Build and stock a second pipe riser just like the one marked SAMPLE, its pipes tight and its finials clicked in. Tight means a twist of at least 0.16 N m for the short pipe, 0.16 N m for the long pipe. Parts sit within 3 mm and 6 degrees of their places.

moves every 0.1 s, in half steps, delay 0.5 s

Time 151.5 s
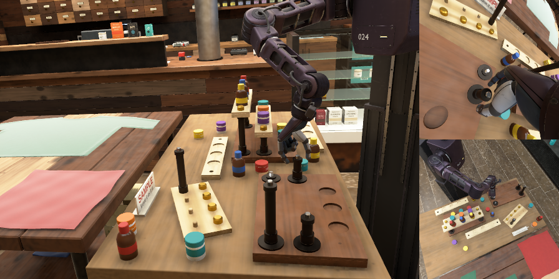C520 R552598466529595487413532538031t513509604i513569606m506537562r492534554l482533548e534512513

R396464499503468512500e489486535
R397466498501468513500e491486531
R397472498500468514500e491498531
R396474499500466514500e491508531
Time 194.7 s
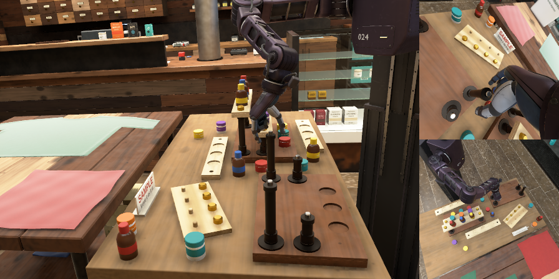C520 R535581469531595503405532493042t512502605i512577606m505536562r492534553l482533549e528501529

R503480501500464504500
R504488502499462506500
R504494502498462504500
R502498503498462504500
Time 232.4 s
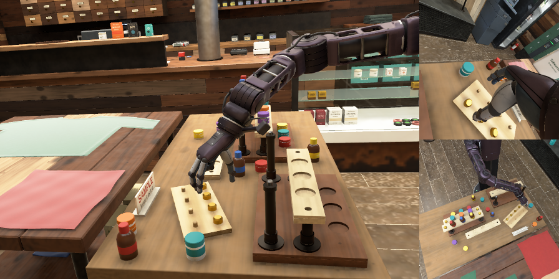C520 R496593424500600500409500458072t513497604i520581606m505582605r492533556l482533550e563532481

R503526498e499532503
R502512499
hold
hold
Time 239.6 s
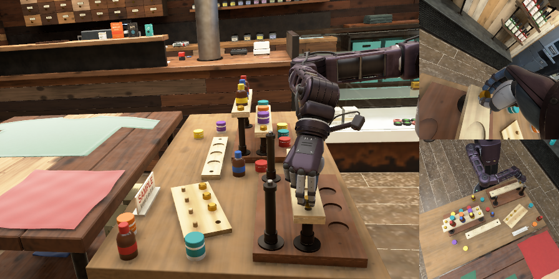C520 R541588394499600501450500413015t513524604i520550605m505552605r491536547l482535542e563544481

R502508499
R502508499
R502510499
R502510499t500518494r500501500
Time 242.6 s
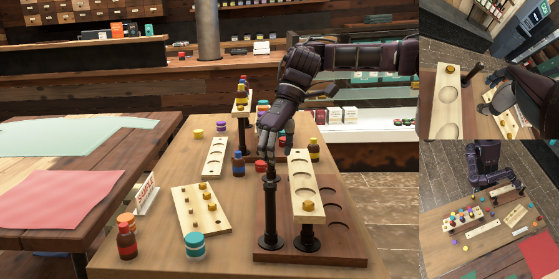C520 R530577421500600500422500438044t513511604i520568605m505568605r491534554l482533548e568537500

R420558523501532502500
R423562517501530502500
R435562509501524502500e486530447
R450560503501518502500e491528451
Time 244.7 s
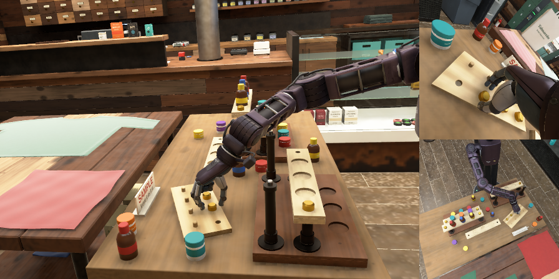C520 R492614438500600500400500491033t513516604i520562605m505562605r492533555l482533550e566557485

R502498499t499500500i500495500m500499500
Rt500499500i500495500
Ri500494500
Rt500507498i499498499m500496498
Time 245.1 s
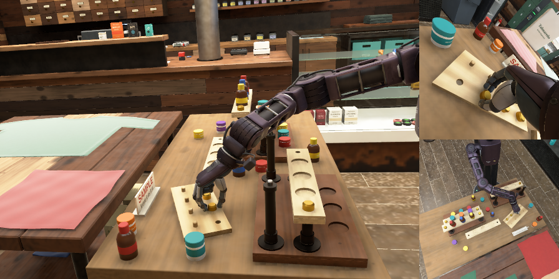C520 R492615438500600500400500491022t513521604i520556605m505556605r492533555l482533550e566558485

Rt501514497i498496498m500493498r500501498l501500499
R502488499t501511498i499497498m500494498r500500497l501500498
R503466498t501511498i499495498
R511442495t501512497i499494498m499493497r500500498l501500498
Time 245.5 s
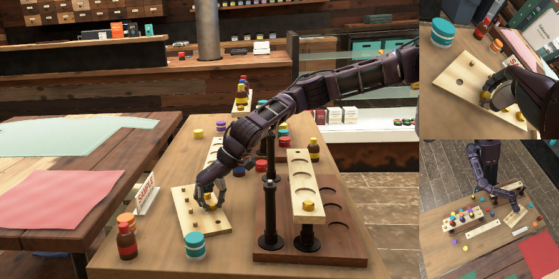C520 R492615438500600500400500491019t513521605i521551606m505554606r492533555l482533550e566558485

R525426494500496500500t501513496m499492497r500500498l500500498
R544418491500492500500t501514496i499494498r500500498e506454543
R565422491500490500500t501516495i498493497m500491496r500500498l500500498e511456552
R582432492499486498500t501517495i498492497m500490496r500500498e517462558
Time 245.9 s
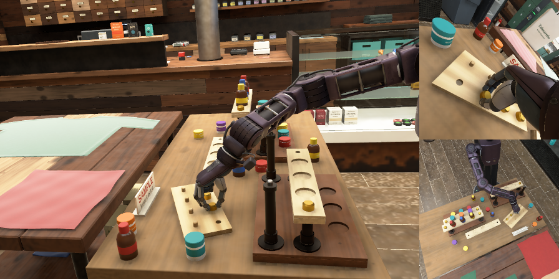C520 R492614438500600500400500491016t513523604i520550605m506553606r492534554l482533549e566558485

R592442497499484498500r500500498l500501498e521464560
R597450505501482497500t501518494r500501498e526464561
R600458513501480497500e532454563
R600464525501480497500e538454566
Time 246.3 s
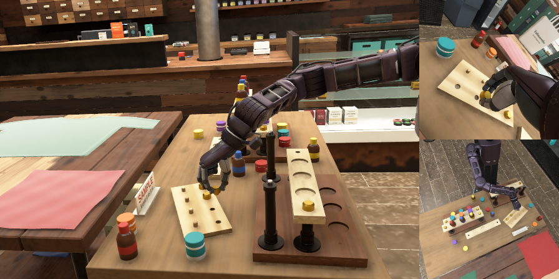C520 R497601437500600500401500488015t513523604i520550605m505553606r492534551l482533546e566550491

R599470538501480497500
R593474551501480497500r500501499l500501499
R587478561499480498500
R580484568499482498500
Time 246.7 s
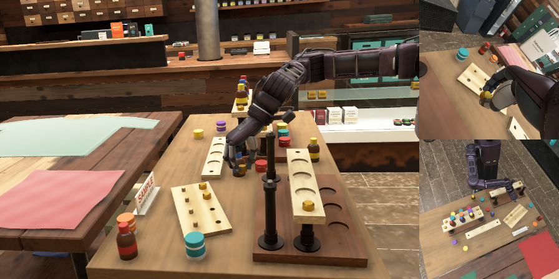C520 R515588437499600500403499477015t513523604i520550605m505553605r492534549l482534544e570543503

R571494573501482497500
R557510568501484497500
R541528555501488497500
R525538536500492500500
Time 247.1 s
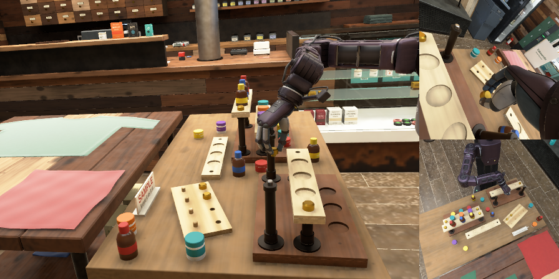C520 R535581445500600500407500464015t513524604i520550605m505553606r492535548l482534544e580536518

R511540517
R505530504
R502516499501500497500t500517494r499501499
hold
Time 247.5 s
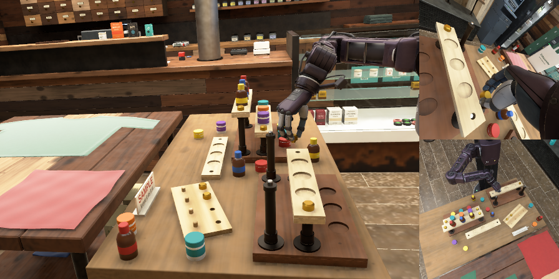C520 R549580460500600500412500453015t513524604i520550605m505553606r492535547l482535543e598536533

hold
hold
R501500497
R501504497
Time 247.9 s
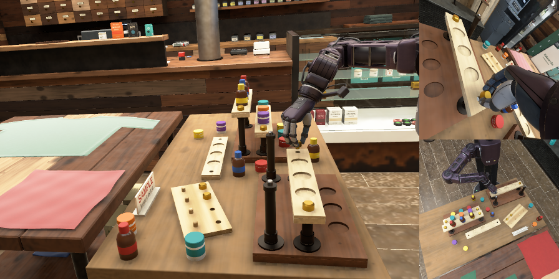C520 R553587466500600500414500449015t513524604i520550605m505553606r492535547l482535543e605541537

R501506497
R501508497
R501508497501502502500
R501508497
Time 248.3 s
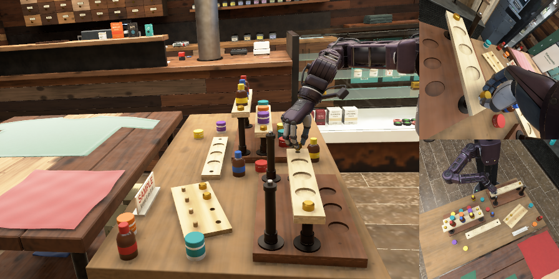C520 R553588466501600500414501449015t512524604i520550605m505553606r491536547l482535543e605541537

R501508497500500500500
R501508497t500517495i499493498m499489495
R501508497
R501508497
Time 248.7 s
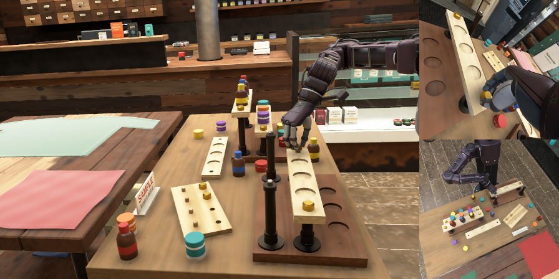C520 R553590466501600500414501450015t512524604i520550605m505553606r491536547l482535543e605542537

R499510498
R499500498
hold
hold
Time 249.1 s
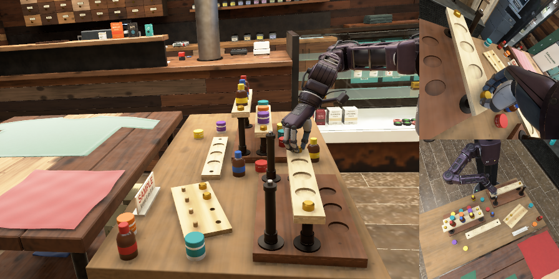C520 R553591466501600500413500450015t512523604i520550605m505553606r491536547l482535543e605543537

hold
hold
hold
Ri499495498m500491496
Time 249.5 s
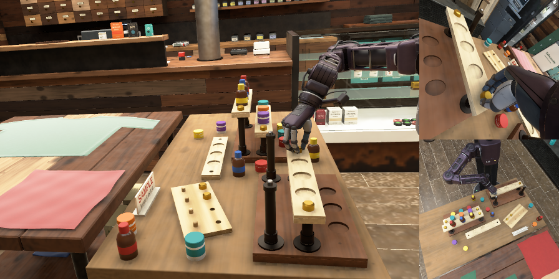C520 R553591465501600500413500450015t512523604i520549605m505552605r491536547l482535543e605543537

Rt500508498i500497499m500496498
R499502498t500499500i500501500m500501500
Rt500497500i500502500m500502500
R501500497t500496500i500504500m500504500
Rt500489500i501516500m500512500r500499502l500499502
Rt501478500i500527500m500523500r500499503l501498503
Rt501475500i499529501m500527501r501497504l501498505
Ri499519500m501521500r500499505l500500503
Rt500491499i500510499l500500503
hold
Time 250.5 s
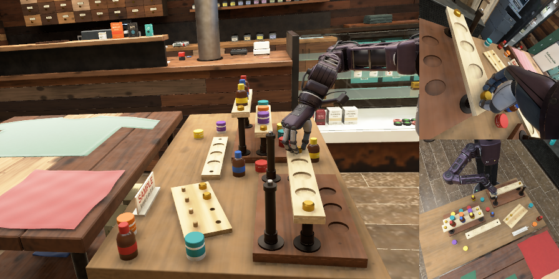C520 R553592465501600500413500450022t512519604i520552605m505555605r491536547l482535543e605543537

Rr500500502
R500496500i500501500l500500501
R500484500r500500502e503484501
R501468497e503468501
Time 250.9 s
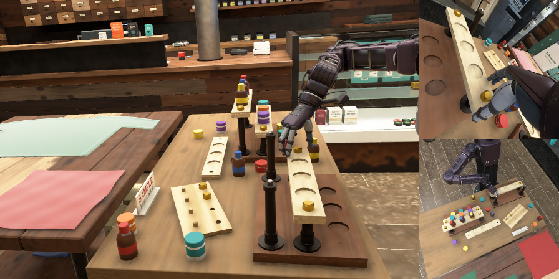C520 R553592465501600500413500450076t513494605i520582606m505583606r492533552l482533547e605543537

R501454497l501500501e503454501
R501446497e501448502
R501444497e501450502
R501448497e501452502
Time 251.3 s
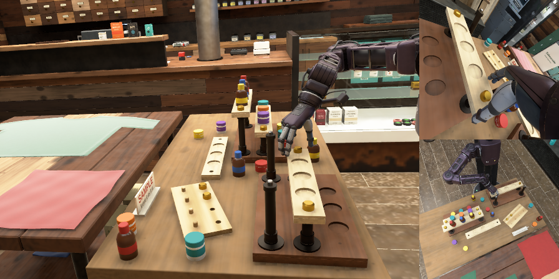C520 R553591466501600500413500450080t512493604i520585605m505585605r491534554l482533549e605543537

R501454497e503456501
R501458497e503458501
R501458497e503456501
R501464497e503458501
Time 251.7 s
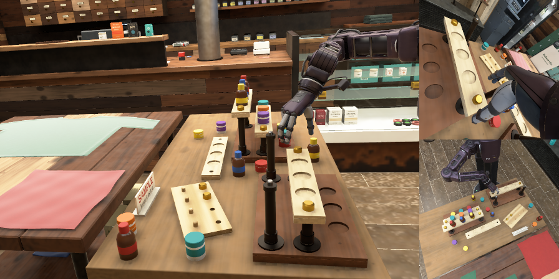C520 R553582466501600500413500450079t512493604i520585606m505585605r491534555l482533550e605535537

R501476497e504474502
Re501486502
Re501498502
hold
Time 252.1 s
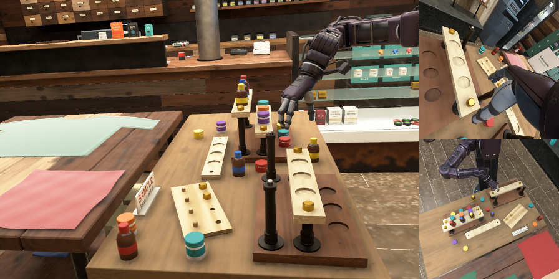C520 R553571466501600500413500450079t512493604i520585606m505585605r491534556l482533550e605525537

hold
hold
hold
B501498505
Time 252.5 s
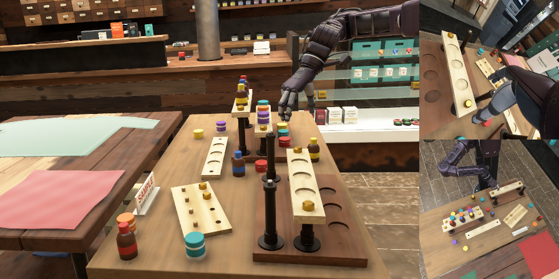C520 R553567466501600500413500450079t512493604i520585606m505585605r491534556l482533550e605519537

B502495515
B504490528
B507486539
B509483549
B510480557
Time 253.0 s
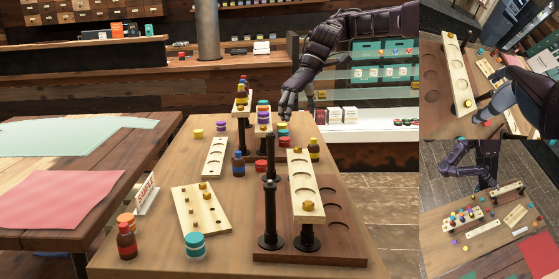C520 R553567466501600500413500450079t512493604i520585606m505585605r491534556l482533550e605519537

B511478564
B512476571
R499500498 B513475575
B514474577
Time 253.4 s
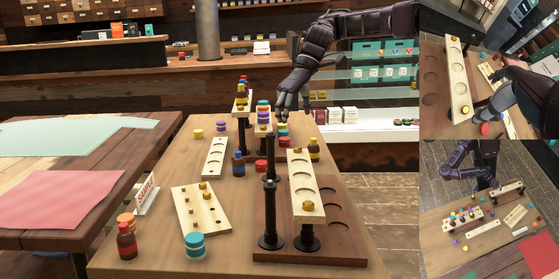C520 R549567462500600500419500442079t512493604i520585606m505585605r491534556l482533550e596519538

B514473577
B513474575
B512476570
B512477566
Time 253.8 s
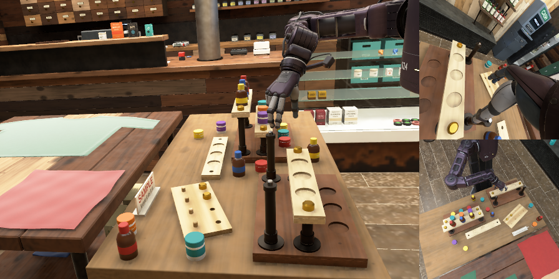C520 R542567455501600500430500429079t512493604i520585606m505585605r491534556l482533550e573519538

B510480558
B508483550
B506486540
B505490528
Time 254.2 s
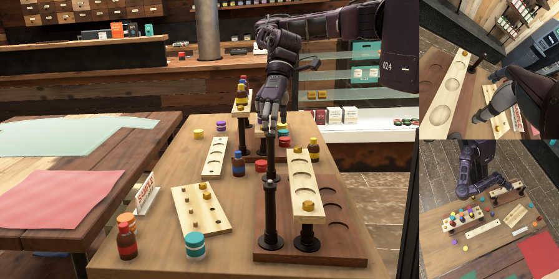C520 R534567443501600500451500413079t512493604i520585606m505585605r491534556l482533550e546519531

B503494517
hold
hold
hold
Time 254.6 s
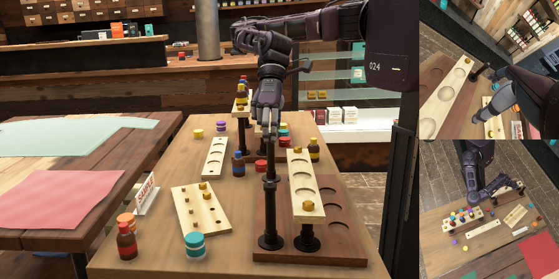C520 R531567433501600500466500406079t512493604i520585606m505585605r491534556l482533550e526519522

hold
hold
R485506507500508500500
R470512516500516500500
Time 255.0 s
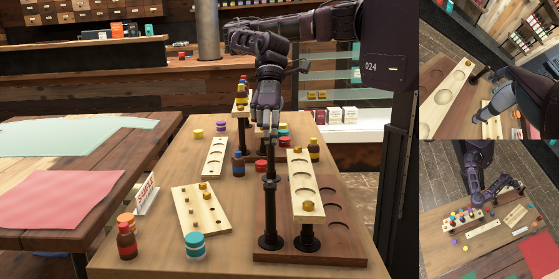C520 R530567431501600500470500404079t512493604i520585606m505585605r491534556l482533550e520519518

R454520528500526500500
R444526535500532500500
R439528542501536502500
R441528546501538502500
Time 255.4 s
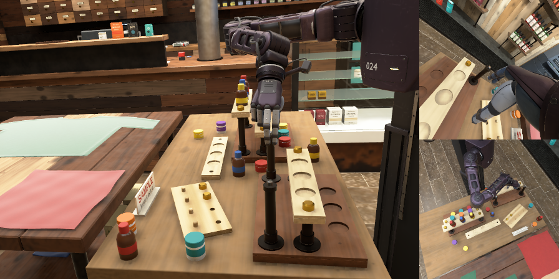C520 R530567431501600500470500405079t512493604i520585606m506585605r491534556l482533550e521519519

R443530549501538502500
R447532552500538500500
R451530554500538500500
R457530555501540502500
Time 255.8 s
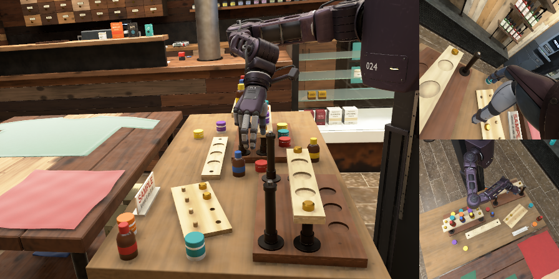C520 R520572437501600500452500412079t512493604i520585606m506585605r491534556l482533550e523521524

R461530559501540502500e520502528
R465530562501538502500
R468530562501538502500
R473532566500540500500
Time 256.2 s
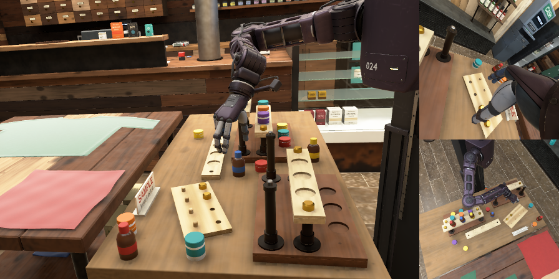C520 R508578448501600500430500429079t512493604i520585606m506585605r491534556l482533550e528524531

R478532568500538500500
R480534571500538500500
R485538571501538502500
R489540573501538502500
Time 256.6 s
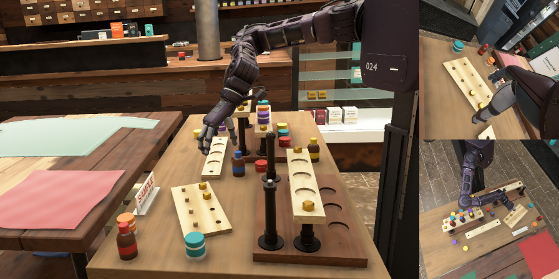C520 R500584459500600500415500448079t512493604i520585606m506585605r491534556l482533550e532525537

R494544574502536499500
R496546573502534499500
R500550564501530502500
R503552550501526502500
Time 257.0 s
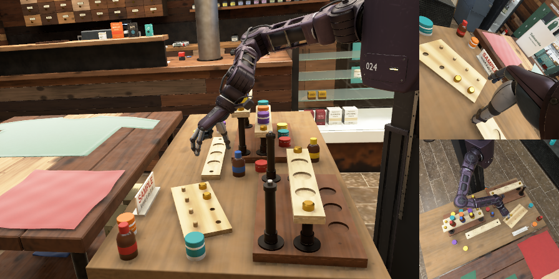C520 R495591473501600499404500474079t512493604i520585606m506585605r491534556l482533550e536527542

R503550531500516500500e500510496
R501542513
R501524502
hold
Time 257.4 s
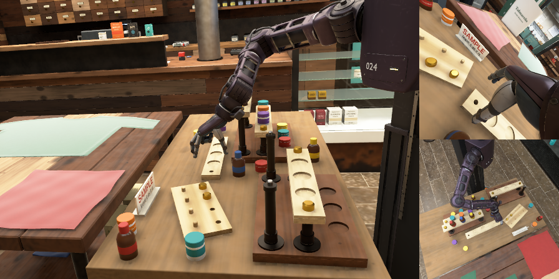C520 R493600489501600500400501499080t512493604i520585606m506585605r491534556l482533550e541528546

hold
hold
R501512497503502501500t500507501i500496500m500495500
R501526497
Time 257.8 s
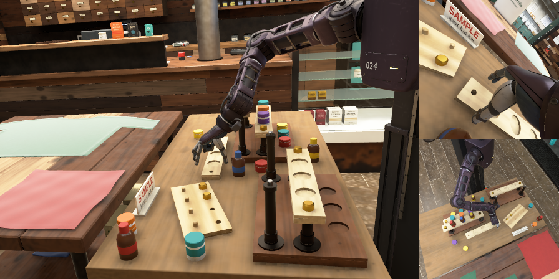C520 R493611496500600499401500512080t512493604i520585606m506585605r491534556l482533550e542531546

R501530497t500506500i500496500m500495500
R502522499t500503500i500497500m500495500
R502512499t500503500i500496500m500495500
Rt500504500m500495500
Ri500497500m500495500
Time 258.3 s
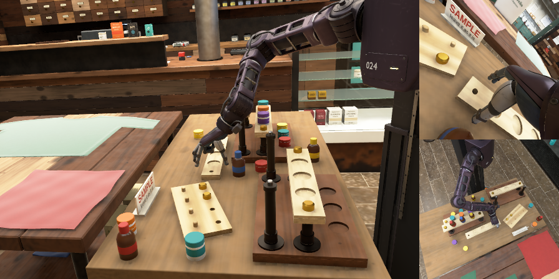C520 R493612496500600500401500512078t512494604i520584606m506585605r491534556l482533550e541532545

Rt500503500i500497500m500495500
Rt500503500i500497500m500495500
Rt500504500i500497500m500495500
Rt500499500i500497500m500501500
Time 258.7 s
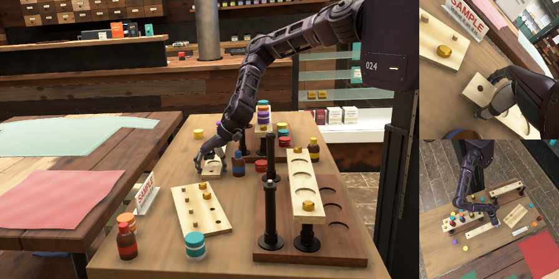C520 R493617496500600501401500513065t512501605i520579606m505578605r491534556l482533550e540535544

Ri500497500m500501500
Ri500496500
Ri500501500
Rt501508500i500498500m500496499r500500499l500500499
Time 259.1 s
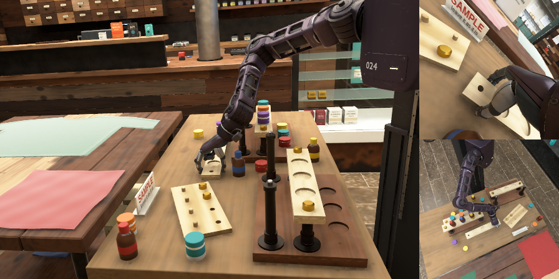C520 R493617496500600501401500513056t512504605i520574606m505572605r491534556l482533550e540535544

R494498499500504500500t501517500i499494500m500492499r500500497l500500498
R482500502498510501500t501523498i499490499m500489498
R464500503498516501500t501520498l501500498
R454500505500520500500t501521497i499489499m499488498r500500498l501500498
R444498504500524500500r500500498
R437498504501526502500r500500498l500500498
R431498503501528502500r500500498l500500498
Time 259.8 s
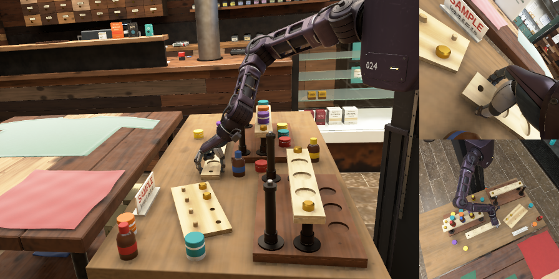C520 R492617496500600501401500513054t513505605i520572606m506572605r491534555l482533549e540535543

R429498499500530500500
R428498498500530500500r500500498l500500498e464510442
R430498497501530502500
R434498496501528502500
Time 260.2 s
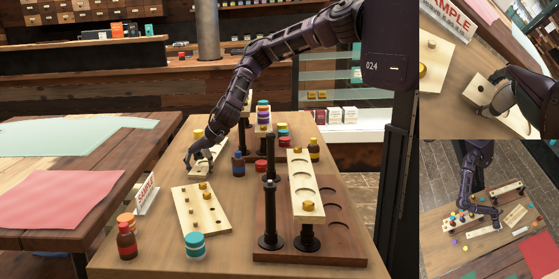C520 R482618498500600500404500529053t512506605i519571605m505571605r492534552l482533547e537536539

R442498494501526502500t502522498r500501499l500501499
R451498493501522502500
R461498494500518500500
R474498495500512500500
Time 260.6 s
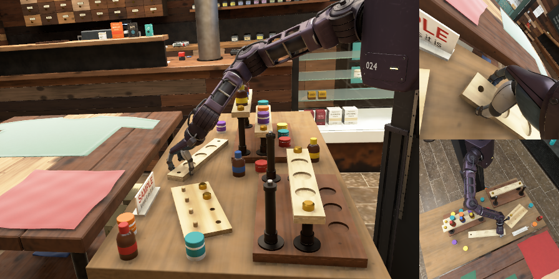C520 R466618498500600500413500549053t512506604i519571605m505571605r492533549l482534544e531539529

R491498496501506502500r500501499l500501499
hold
R503498501
hold
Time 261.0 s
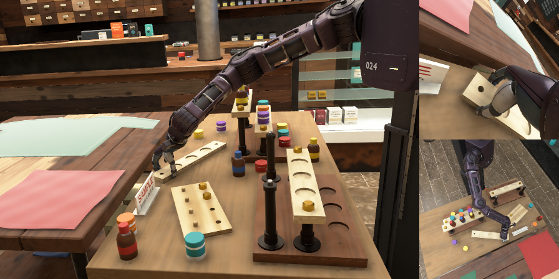C520 R456618497500600500422500562053t511506604i519571605m505571605r492534548l482534543e525542516

Rt502516499i500493500m500492499r500501500
Rt500506500i500498500m500497500
Rt500499500i500501500m500501500r500499500
Rt500497500i500503500m500503500r500499500
